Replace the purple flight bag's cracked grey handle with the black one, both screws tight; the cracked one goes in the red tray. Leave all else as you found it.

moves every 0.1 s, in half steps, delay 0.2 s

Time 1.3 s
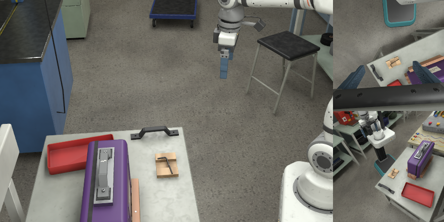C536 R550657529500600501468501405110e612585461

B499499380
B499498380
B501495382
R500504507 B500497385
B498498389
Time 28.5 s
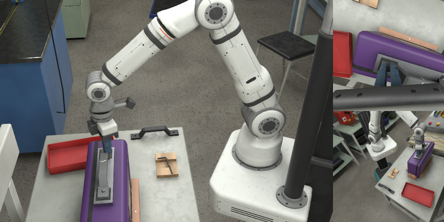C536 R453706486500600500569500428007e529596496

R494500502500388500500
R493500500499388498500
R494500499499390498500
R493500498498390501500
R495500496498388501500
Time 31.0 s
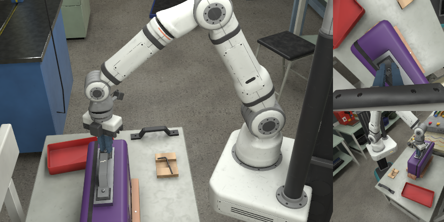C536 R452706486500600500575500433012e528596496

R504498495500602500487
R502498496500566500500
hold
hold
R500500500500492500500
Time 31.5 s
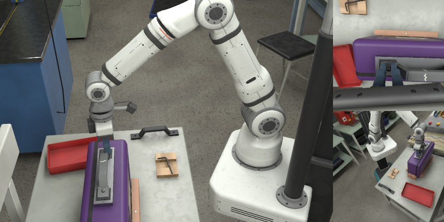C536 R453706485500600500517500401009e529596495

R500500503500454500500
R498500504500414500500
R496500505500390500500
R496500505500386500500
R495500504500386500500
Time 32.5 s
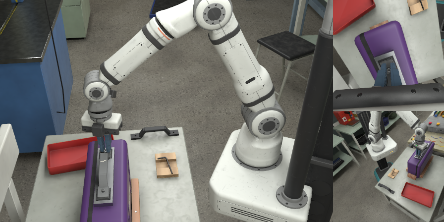C536 R451706486500600500600500503008e528597496

R495500496500384500500
R496500495500384500500
R498500494500386500500
R498500494497394500510
R499500496499430498504
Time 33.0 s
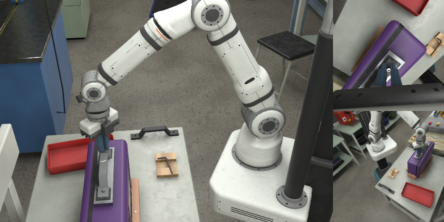C536 R450706485500600501541499591008e527597495

R500500497500472500500
hold
hold
hold
R501500504500544500500
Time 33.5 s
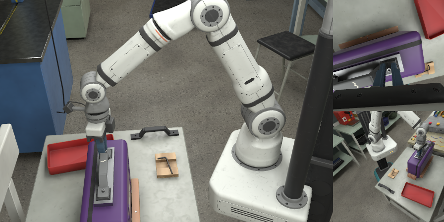C536 R450706484500600500511500599012e526597495

R502500506500590500500
R503500508500614500500
R504500505500614500500
R505500504500614500500
R505500504502616499500
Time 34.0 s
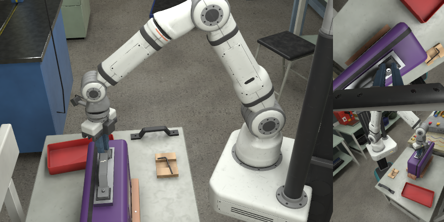C536 R450706486500600500566500575012e527597496

R507498502502616499500
R506498501502614499500
R507500500501614502500
R506500498501616502500
R506500495500616500500
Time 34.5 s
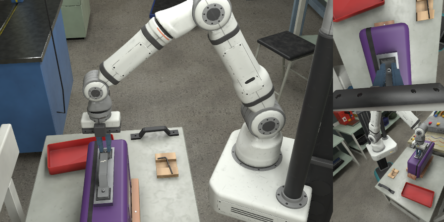C536 R451706486500600500599500483012e528596496

R506500495500614500500
R504500495502614499500
R504498495502608499487
R502500496500570500500
hold
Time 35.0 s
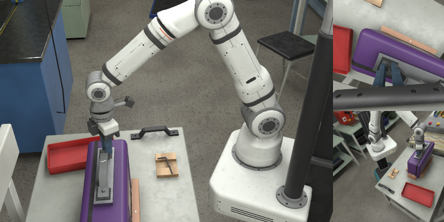C536 R453706485500600501537500407012e529596495

R500500500
R500500500499492498500
R500500503499456498500
R498500504500414500500
R496500505500390500500
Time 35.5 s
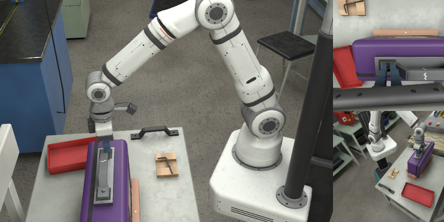C536 R453706485500600500528500404008e529596495

R496500505500386500500
R495500504498386501500
R494500502498384501500
R494500502500384500500
R493500500500386500500
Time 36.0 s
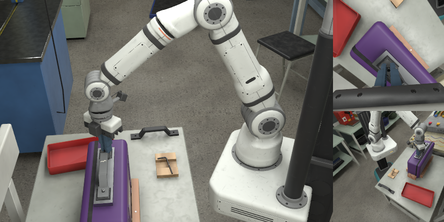C536 R452706486500600500593500462007e528596496

R493500498500386500500
R493500498500384500500
R495500496498384501500
R496500495497386500500
R498500494499386498500
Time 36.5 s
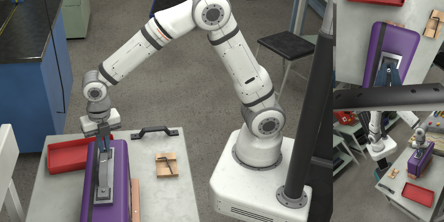C536 R450706486500600501580500560007e527597496

R498500494500392500510
R499500496500430500505
R500500497500472500500
hold
R500500500500508500500
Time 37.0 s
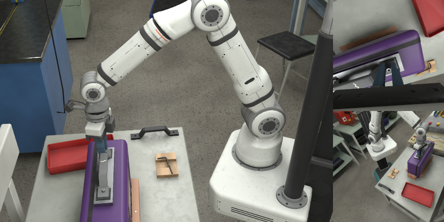C536 R450706485500600500512499599014e526597495

R501500504500546500500
R502500506500588500500
R504500505500610500500
R504500505500614500500
R504500505501614502500
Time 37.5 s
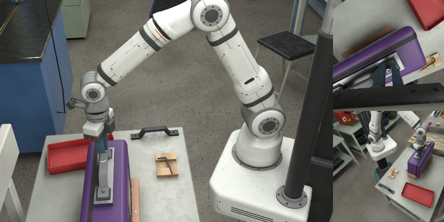C536 R450706485500600500550500587012e527597495

R506500505503616500500
R507498502502616499500
R507498500500614500500
R507500500500614500500
R508500497500614500500
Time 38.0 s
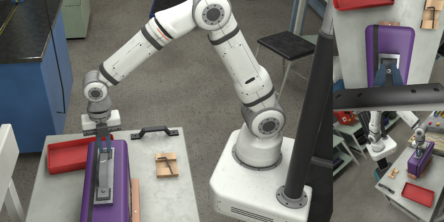C536 R451706486500600500600500493012e528596496

R505500496500616500500
R505500496502616499500
R505500496502614499500
R504500495500606500487
R502498496500570500500
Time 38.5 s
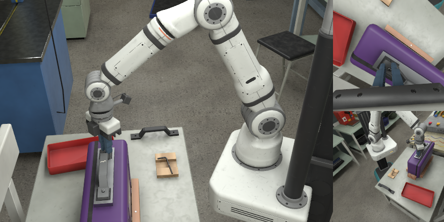C536 R453706485500600500546500411012e529596496

hold
R500498500
R500498500500500500500
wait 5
R500496500
hold
hold
R500496503500454500500
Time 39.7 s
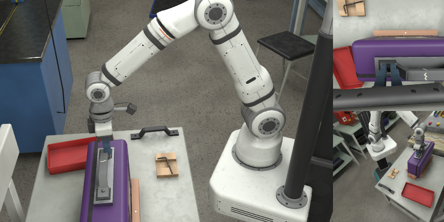C536 R453706485501600500517500401009e529596495

R498496504498410501500
R496496505498388501500
R495496504498386501500
R495496504500384500500
R494496502498386501500
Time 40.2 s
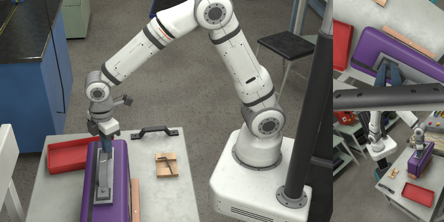C536 R452706486501600500577500436009e528596496

R494496502498386501500
R494496499498386501500
R494496499500384500500
R496496498500384500500
R496496495498384501500
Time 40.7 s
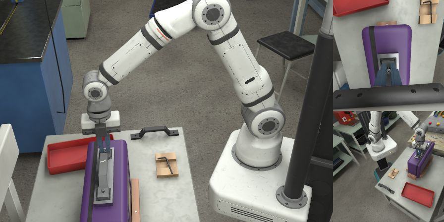C536 R450706486501600500591499542009e527597496

R496496495498386501500
R498496494497386500500
R498496494499392498510
R499496496500430500504
R502496499500480500500
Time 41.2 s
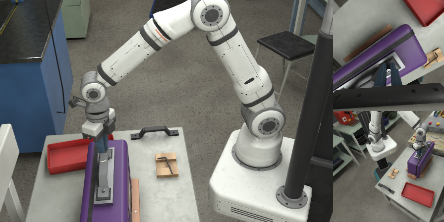C536 R450706485501600500523500597009e526597495

R502500503500540500500
R502502506500588500500
R502500506500610500500
R505500506500614500500
R506500505500616500500
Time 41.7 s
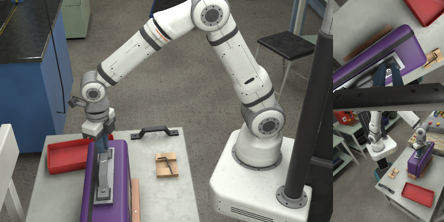C536 R450706485500600500558500581013e527597495

R507500502500616500500
R506498501502614499500
R506500501502614499500
R507500500502614499500
R509500498501616502500
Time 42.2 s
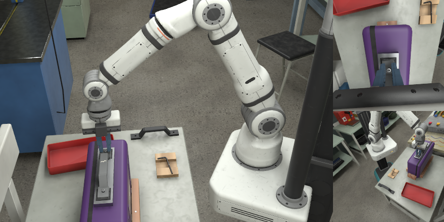C536 R451706486501600500600499493013e528596496

R508498497501616502500
R504498495500614500500
R502500493500614500500
R504500495502608499487
R503500498500570500500
